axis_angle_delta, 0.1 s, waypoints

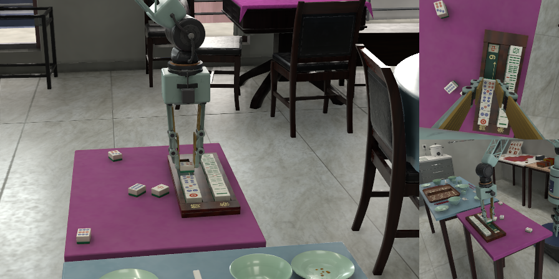R 768 544 75, 0 0 -100, 90 44 0, 37. Base. Camera 1344 -1051 736, -29 90 -34, 95 31 0

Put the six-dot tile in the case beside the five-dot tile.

position: -0.1 0.0 -1.7; rotation: 0.46 0.05 -0.89 0.8; gripper: 2.8
base: 0.0 0.0 0.0
